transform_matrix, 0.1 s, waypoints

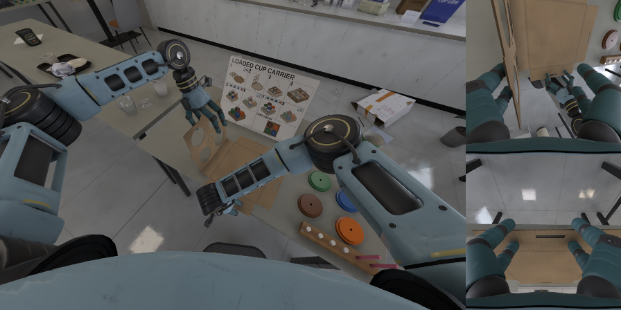R 315 50 10, 28 -13 -95, 40 91 0, 74, tips 18 -45 131, 19 45 131, -19 45 131, -19 -45 131. L 506 129 232, -14 -32 -93, -38 -86 35, 89, tips 19 53 131, 19 -53 131, -19 -52 131, -19 52 131. Base. Head 6 56. Camera 122 8 632, 55 6 -83, 10 -100 0
right matrix: -0.869 0.405 0.284 0.315 0.385 0.914 -0.125 0.050 -0.310 0.000 -0.951 0.010; gripper: 0.074; thumb: 0.018 -0.045 0.131; index: 0.019 0.045 0.131; middle: -0.019 0.045 0.131; ring: -0.019 -0.045 0.131
left matrix: 0.915 -0.376 -0.144 0.506 -0.403 -0.856 -0.324 0.129 -0.002 0.355 -0.935 0.232; gripper: 0.089; thumb: 0.019 0.053 0.131; index: 0.019 -0.053 0.131; middle: -0.019 -0.052 0.131; ring: -0.019 0.052 0.131
base: 0.000 0.000 0.000
head: 0.100 0.980

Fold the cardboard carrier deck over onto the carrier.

right matrix: -0.871 0.411 0.267 0.315 0.391 0.912 -0.126 0.049 -0.296 -0.006 -0.955 0.001; index: 0.019 0.046 0.131; middle: -0.019 0.050 0.132; ring: -0.019 -0.044 0.132
left matrix: 0.915 -0.379 -0.141 0.471 -0.404 -0.858 -0.318 0.040 0.000 0.347 -0.938 0.230; gripper: 0.101; thumb: 0.019 0.059 0.131; index: 0.019 -0.059 0.131; middle: -0.019 -0.061 0.131; ring: -0.019 0.059 0.131
head: 0.097 0.979
